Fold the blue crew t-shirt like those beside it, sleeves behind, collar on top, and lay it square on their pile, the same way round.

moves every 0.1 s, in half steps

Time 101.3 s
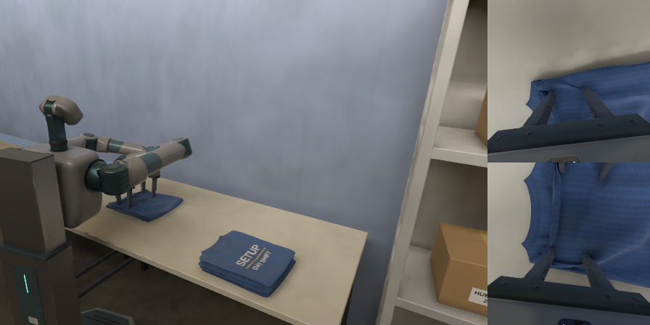C519 R341716660495600508589508455070e424622644 L362716702491600499589508454070e287633686

R483500506 L480502506
R483500506500500500509 L480502506500500503510
R483500506 L480502506
R483500506501500501510 L483502506500500503509
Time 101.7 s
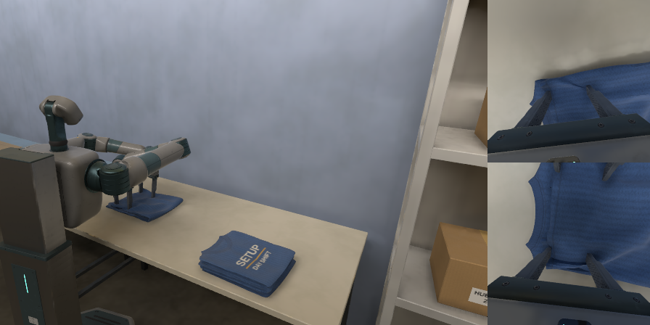C519 R339716661495600508589508455089e422622645 L360716703490600499589508454089e285633687

R485500505 L483502506
R485500505501500501509 L483502506501500501510
R486500506 L482502508
R486502506 L483502506
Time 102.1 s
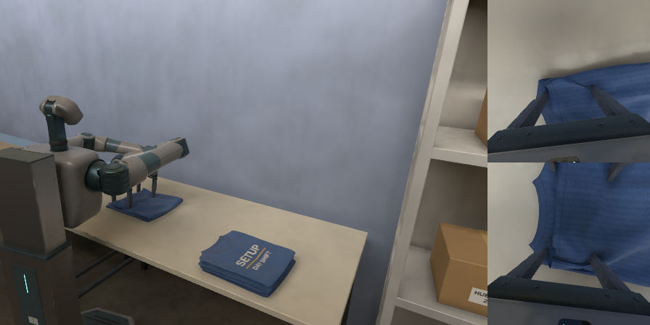C519 R337716662495600508589508455108e420622646 L358716704491600499589508454108e283633687

hold
hold
hold
hold
R499494499 L496498499
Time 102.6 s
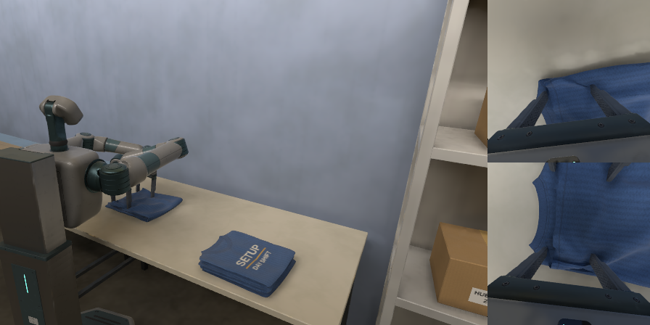C519 R336716663495600508589508455108e419622646 L357716704491600499589508454108e281633687

R499488499 L496490499
R499480499 L496482499
R499474499 L496474499
R499466499 L499466499
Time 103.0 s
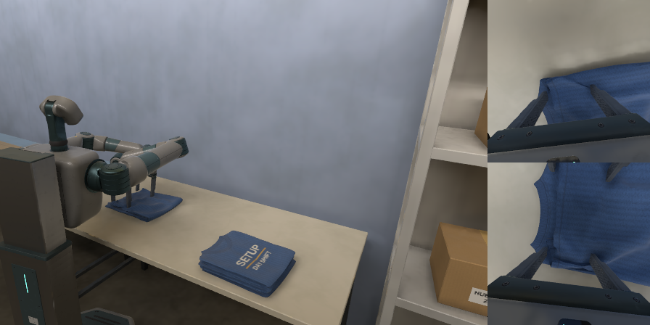C519 R336714663495600508589509455108e419621646 L357714704490599499588509454108e281631687

R497460497500500500490 L499460499500500500490
R495464490499496501500 L497462503501498501500
R492468482500494503486 L493468507504494501484
R491472475500492506500 L492472512506492503500
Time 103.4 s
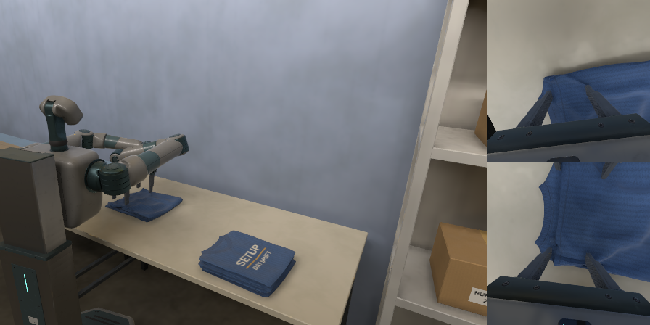C519 R336709662494600508589509456085e420618645 L356709705490599500589509455086e281628688

R488472469500490506487 L490474513509490503486
R488472466499490507500 L491472516509490503500
R489472465499490507489e513486493 L488472516509488503490
R489474468499490507500 L489472514507490504500
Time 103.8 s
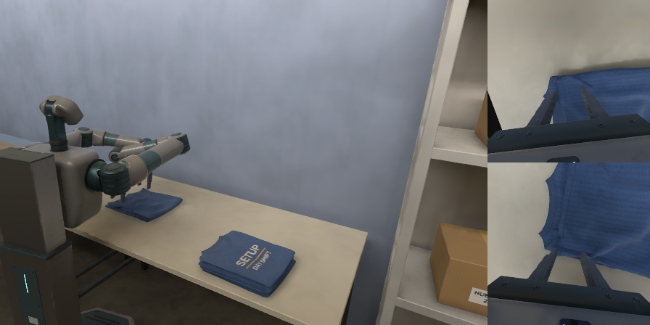C519 R334704658490599508591512461060e422616644 L355705707488599503591512460060e280625688

R491476472500490506500 L490476513506490503500
R492484479 L495482509
R495490487499496501500 L496490504
hold
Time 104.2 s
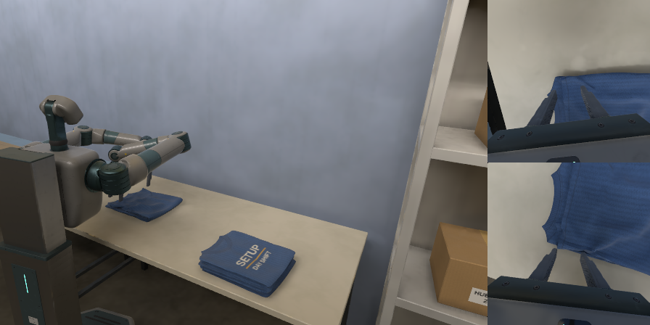C519 R332701653487599507593515465060e423614644 L354701710487599506593514465061e280623688

L499498499501500501500
hold
hold
hold
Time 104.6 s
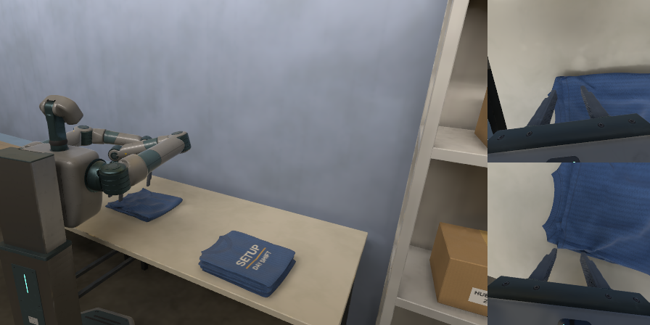C519 R332701653487599506593514465060e423614644 L354701710486599506593515465061e280622687

hold
R496500499 L499498499
hold
hold
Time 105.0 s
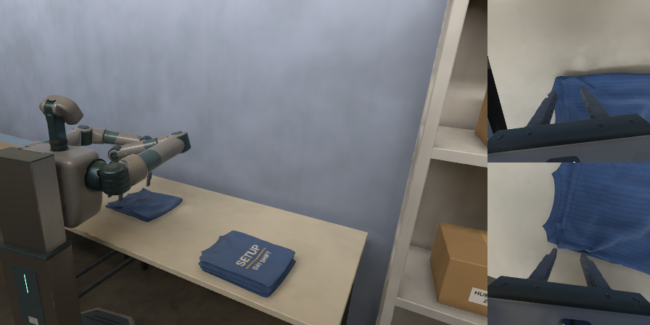C519 R332701653487599506593514465060e423614644 L354701710486599506592515465061e280622687

hold
hold
B500497499
B498486495
L500498497 B496471491
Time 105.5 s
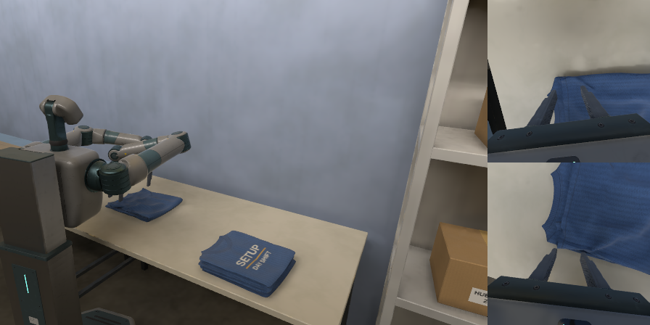C519 R333701653488599506593514465060e425614643 L355701709487599506592515465061e283622687

B495457486
B493447482
B492440479
B492438480
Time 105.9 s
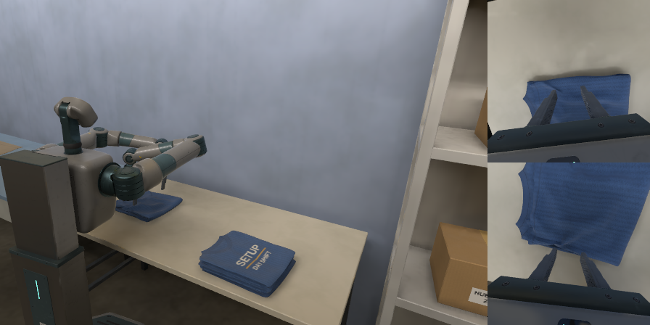C519 R359701643487599507591514460060e448614628 L383701698487599507590515460061e309622680

B493441481
B493449483
B494460485
B496473490
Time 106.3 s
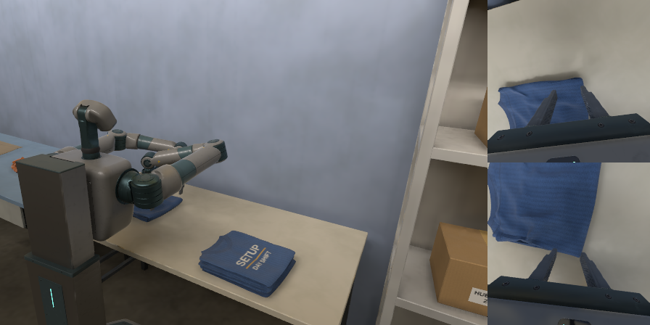C519 R383701631487599508589515456060e472614613 L410701685486599508588516456061e335622671

hold
hold
L493500502
hold
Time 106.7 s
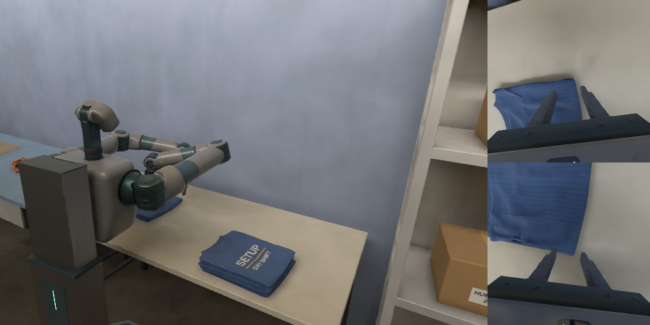C519 R385701630488599507588514455060e474614611 L413701684487599508588515455061e338622670

hold
hold
hold
hold
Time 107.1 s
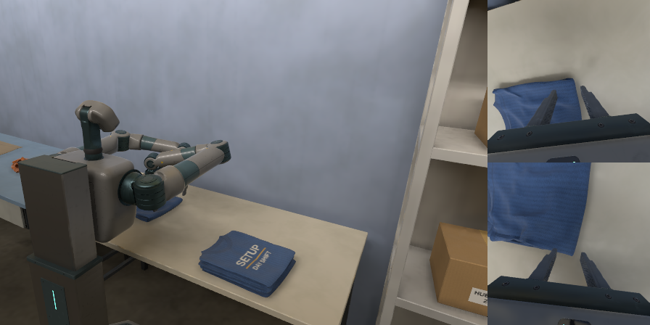C519 R386701630488599508588514455060e475614610 L414701683487599508588515455061e338622669

hold
R499504499 L499502499
R500508497500500500497 L499508499500500500497
R501516499 L499514499
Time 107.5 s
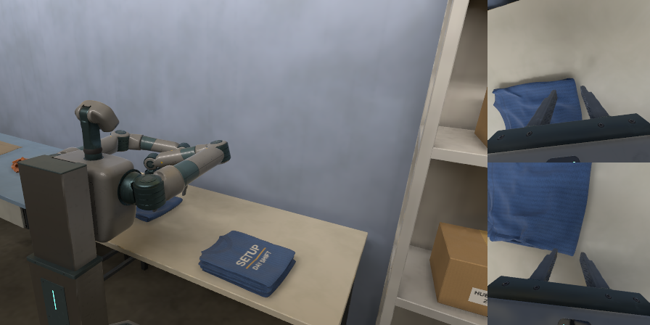C519 R386701630488599508588514455057e475614611 L413702683487599508588515455057e338623669

R500520500 L499520499
R500526500 L499524499
R499530499500500500496 L499528499499500499495
R499534499 L497532500
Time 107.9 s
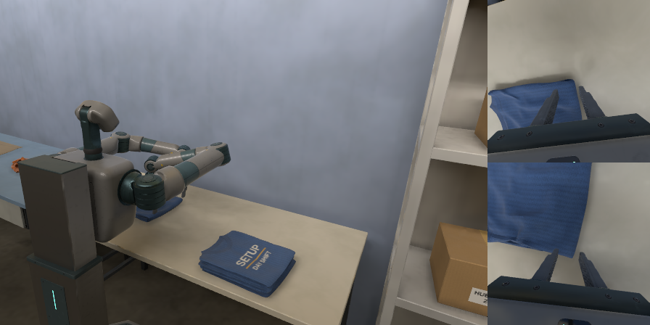C519 R386705630488599507588514455053e475617611 L413705684487599507588515455052e338625669

R499534499500500500497 L497534500
R500534500 L497534500
R501534499497500500500 L499532499500500500496
R501530499 L499530499
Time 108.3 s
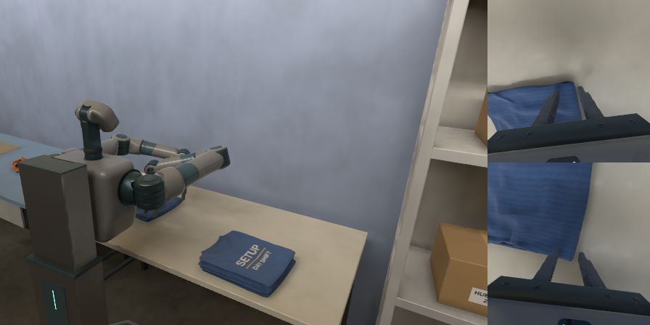C519 R386711630488599507588514455050e474622611 L413711684487599507588514455048e338628670

R500528497 L499528499
R499522499 L499522499
R499518499 L500516497
hold
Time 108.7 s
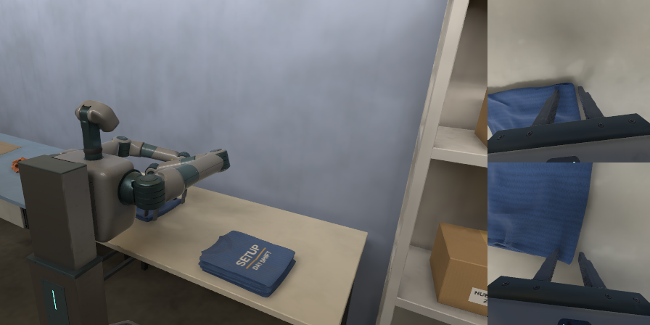C519 R386715630488599506588514455050e474625612 L413715684487599507588514455048e339631669

L500504497
hold
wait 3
R500500497 L499500499
R500502497 L499502499
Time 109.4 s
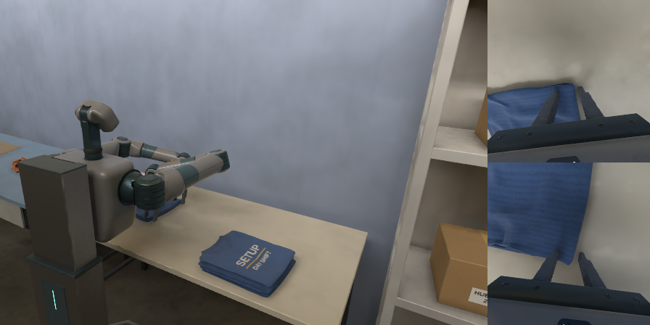C519 R386716630488599506588514455050e474626612 L413716684487599507588514455049e339631669

L499504499
R499502499 L499506499
L499506499
L499506499
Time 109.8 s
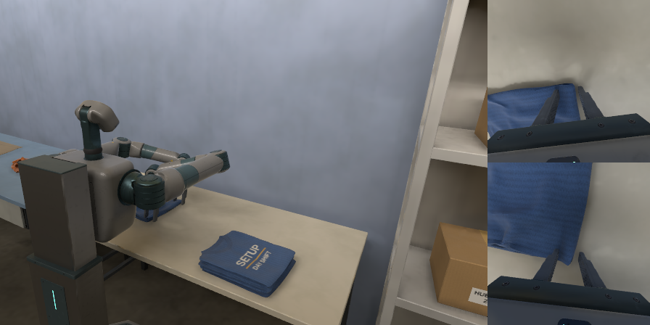C519 R386717630488599506588514455050e474626612 L413717684487599507588514455048e339632669

R499500499 L499504499
R499502499 L499504499
L499502499
hold
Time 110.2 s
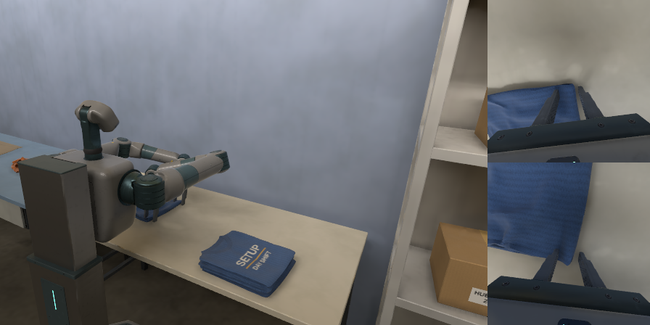C519 R386717630488599506588514455050e474626612 L413718684487599507588514455048e339632669

L499500499499498499500
R499502499 L499502499
hold
L499502499500500500500
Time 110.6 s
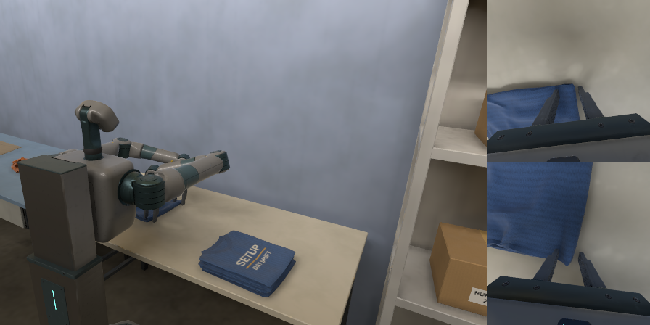C519 R386717630488599506588514455050e474627612 L413718684488599506589514456048e339633669

hold
hold
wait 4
R500502500 L499502499
hold
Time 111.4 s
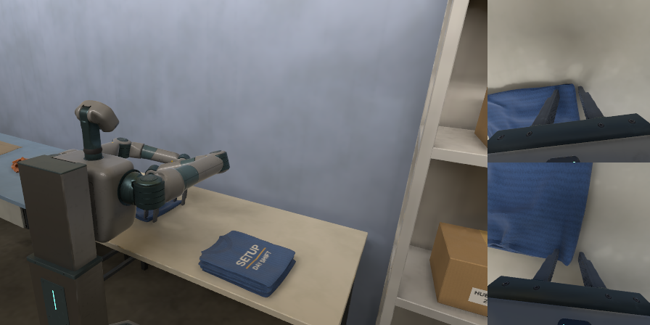C519 R386717630488599506588514455050e474627612 L413718684487599506588514455048e339633669

hold
R499502499
R499502499501500501494 L496504499500500500494
R494502500503500503500 L494504500501500501500
R493500502503500506494 L493502502502500504495
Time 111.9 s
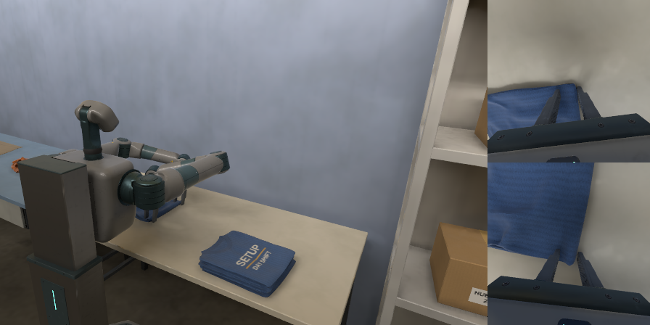C519 R385718630487599507588515455044e474627612 L412718684487599507588515455042e339633669

R492500503503500506500 L492502503503500506500
R492500503503500506494 L492502503504500507493
R492502503504500507500 L490502502504500507500
R490500502504500507494 L490502502504500507494
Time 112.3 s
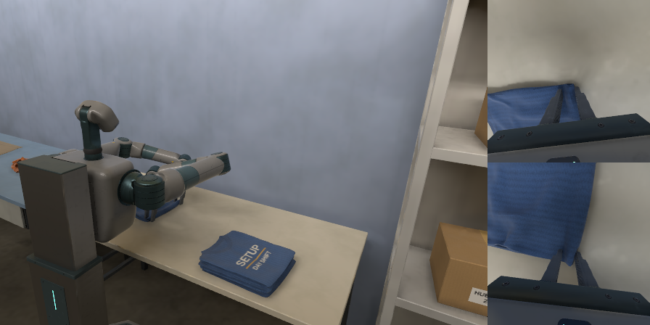C519 R384718631484598508588518455032e475629611 L412718685484598508588518456031e340632669

R490500502504500507500 L489502503504500507500
R490500502503500506493 L489502503504500507493
R490500502503500506500 L489500503502500507500
R490500502503500506494 L489500503502500507493
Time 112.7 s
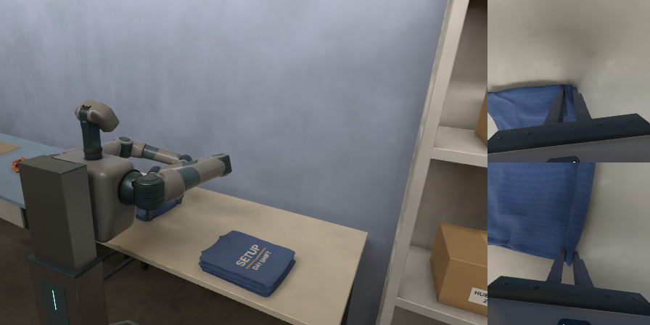C519 R383717632480597510587523456020e477630610 L410718685480597511587523456021e342631668

R490500502503500508500 L490500505503500508500
R492502503504500507493 L492502503504500507494
R493500502503498506500 L492502503
R496502502503498503495 L493504502503500503494
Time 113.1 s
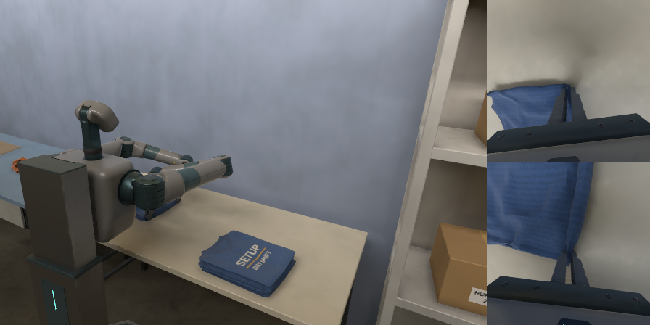C519 R382717632476596512586526456011e478632609 L409717686476596512586527457011e344631668

R497502500501500501495 L496502502501500501494
R497502500500500500500
hold
L496504502
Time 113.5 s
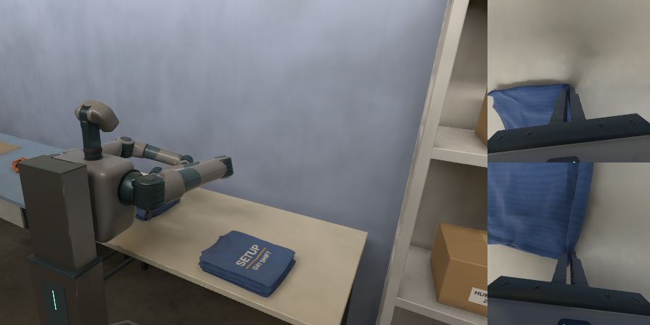C519 R382717632475596513586528457009e479632609 L409717686475596513586528457008e344631668

hold
hold
L497502500
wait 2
R499494499 L496492502
R499484499 L494482503499500499500
R497472500 L493470504
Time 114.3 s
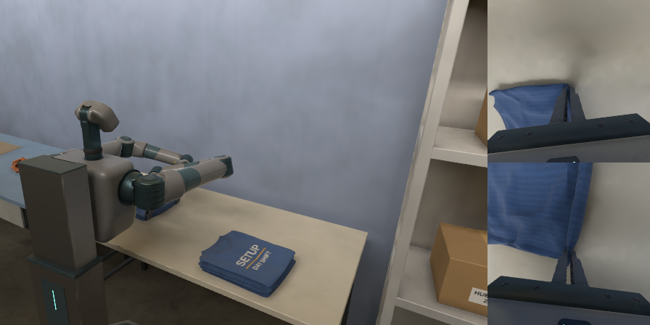C519 R382716632475596512586527457009e479631609 L409716686475596512586528457008e343630668

R494462500 L493462504
R492454500499500499500 L493454502500500497500
R492450500 L492450500
R490446502497500497500 L490444502500500497500
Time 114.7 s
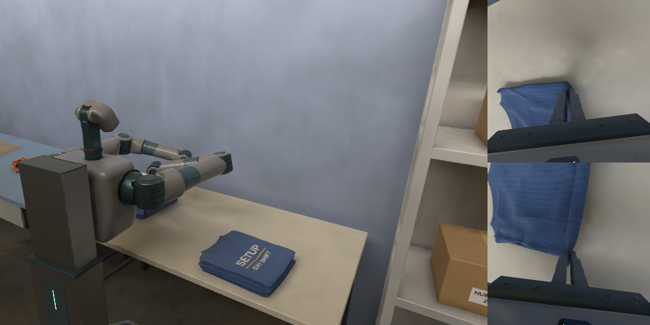C519 R381710633476596512586527456008e478627609 L408710687476596512586526456008e341626669

R489442503498500496500e487454507 L490440505500500497500
R487438505498500496500e480448509 L487438505498500496500
R485434505497500494500 L486434506497500494500
R485430505496500493500 L483430506496500493500
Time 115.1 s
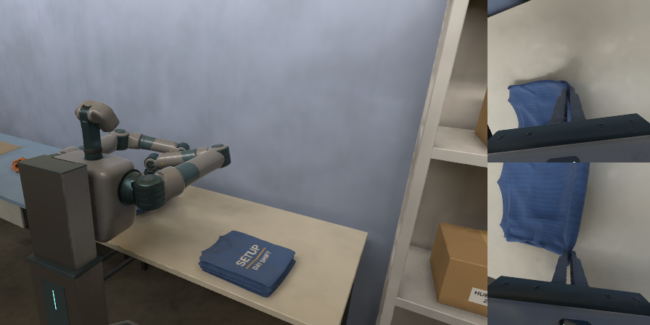C519 R379701634478597511586525456008e475619611 L406701688479597511587524456008e337621670

R482428505495498490500 L483428506494500492500
R480424506495498490500 L480424506495500490500
R479424508494500489500 L479422508494500489500
R478422509494500489500 L479420508494500489500
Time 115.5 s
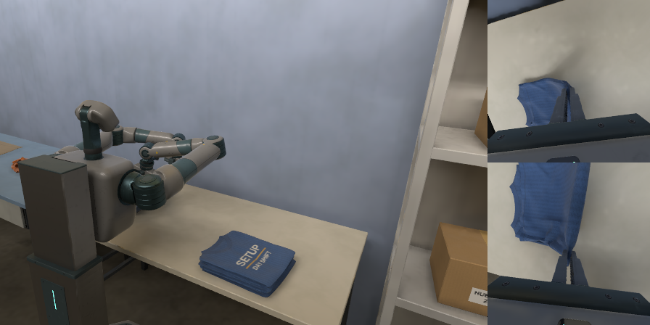C519 R376688635484598508588518456008e469609613 L403688689485598508588518455008e330615671

R478422509494500489500 L478420509494500489500
R478420509495500490500 L476420511495500490500
R476420511495500490500 L476420511494500492500
R473422511495500490500 L473422511496500493500
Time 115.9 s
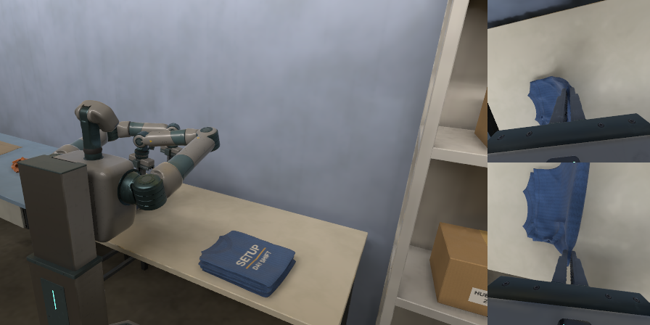C519 R372675637490599505589512455008e462600614 L399675691490599505589511455008e323610671

R472422512495500490500 L473422511496500493500
R473424511497500492500 L473424511497500492500
R475426509497500492500 L475426509497498492500
R479428508 L479428508496500493500
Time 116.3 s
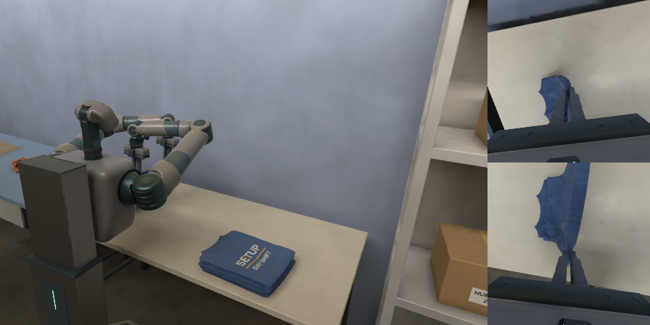C519 R368665639494600503589507455008e454592615 L395665693494600504589507455008e317605671

R483430506497500494500 L482430508496500493500
R487432505497500494500 L487432505497500494500
R492436503497500494500 L492434503497500494500
R493440502 L494440500
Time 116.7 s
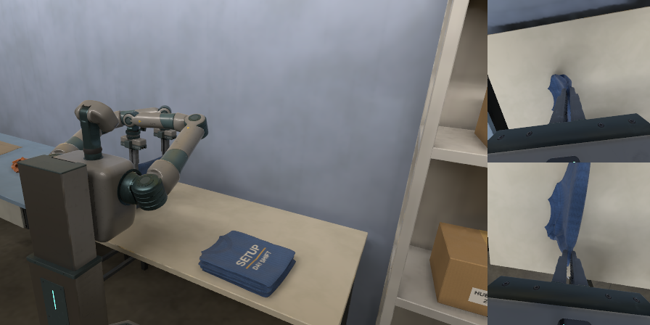C519 R365653641497600501589503455008e448586614 L392653694498600501589502455008e314600670

R496444499498500496500 L494444500498500496500e501472493
R496448499 L497448500
R497454497498500496500 L497452497
R497458497 L499456499499498499500
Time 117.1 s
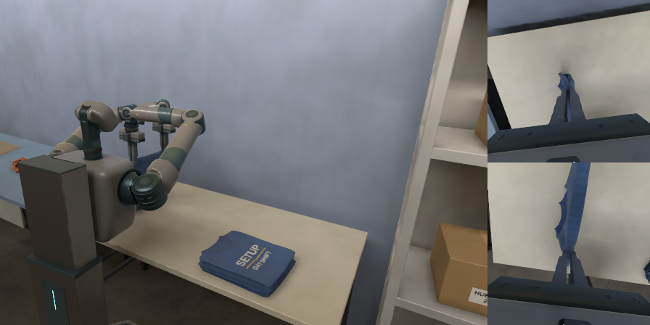C519 R365645641499600500589501455008e445582613 L391645695499600501589501455008e313596669

R500464497 L500464497
R500476497499500499500 L500476497499500499500
R503486497 L501486496
hold
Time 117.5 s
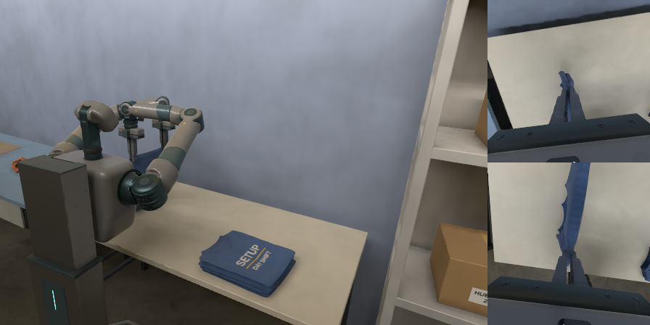C519 R365641641500600500589500455008e444579612 L391641695500600500589500455008e313594668

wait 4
R503498497 L503498497
hold
R504498496 L504496496
hold
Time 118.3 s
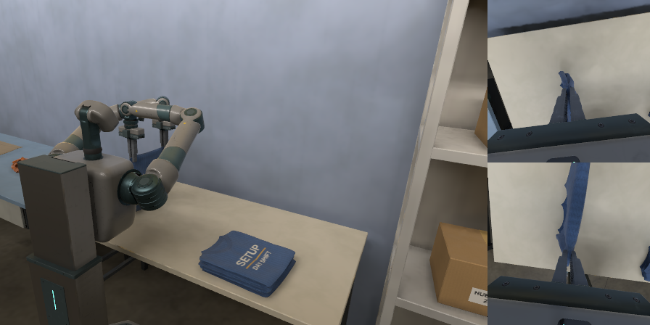C519 R365641641500600500589500455008e444579612 L392641695500600500589500455008e314594668

hold
hold
hold
hold
R500494497 L501494499
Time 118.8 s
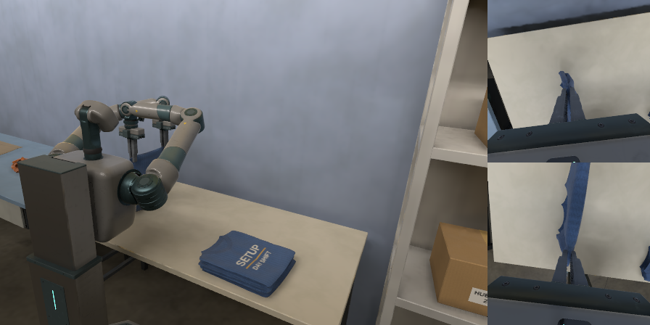C519 R365641641500600500589500455008e444579612 L392641695500600500589500455008e314594668

R500482497e500484500 L501484499e504488501
R500464497e500466500 L500466497e504470501
R501446496e501448499 L501446496e503452500
R501432496e501442499 L501430496e506442500
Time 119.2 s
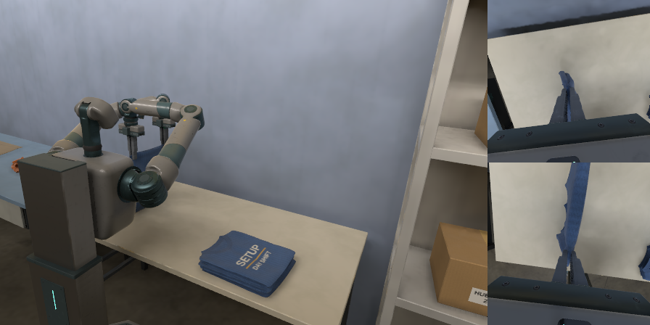C519 R365637641500600500589500455008e444574612 L392637695500600500589500455008e314589668

R501428496e501440499 L501426496e507438498
R503432497e500442500 L501432496e506442500
R503438497e501446501 L501438496e504444501
R503440497e501446501 L503442497e504446501
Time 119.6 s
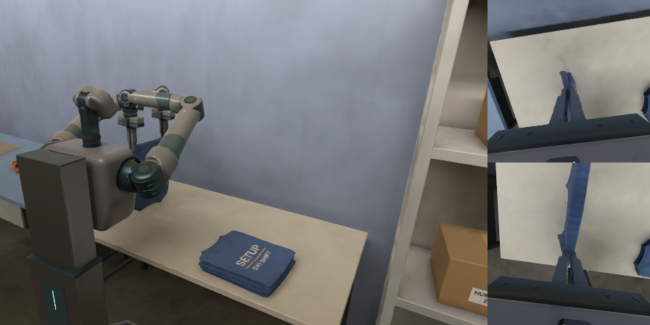C519 R365626641500600500589500455008e444564611 L392626695500600500589500455008e314579668

R500440497e501446501 L501440499e504444501
R500444497e500448503 L501444496e504446501
R501456496e502456504 L501454496e503454503
R501474496
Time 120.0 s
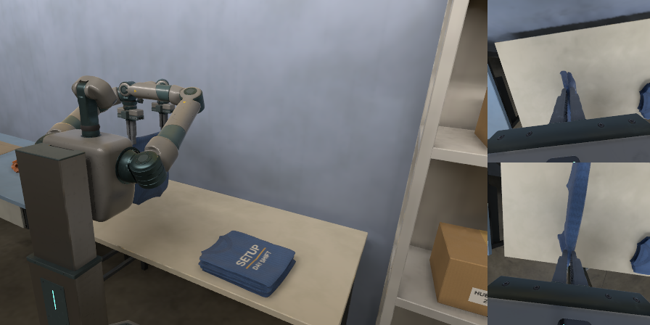C519 R365617641500600500589500455008e444555611 L392617695500600500589500455008e314570668

R501488496
hold
hold
hold
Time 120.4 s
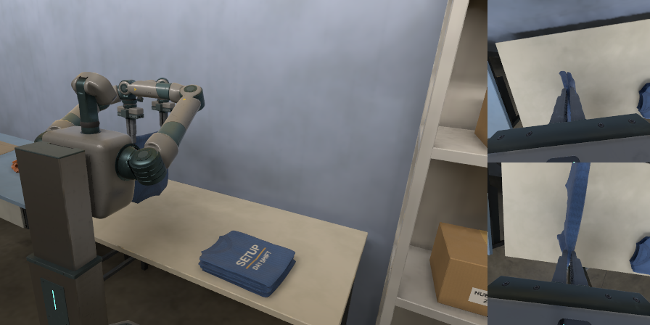C519 R365616641500600500589500455008e444554612 L392616695500600500589500455008e314569668

hold
hold
hold
hold
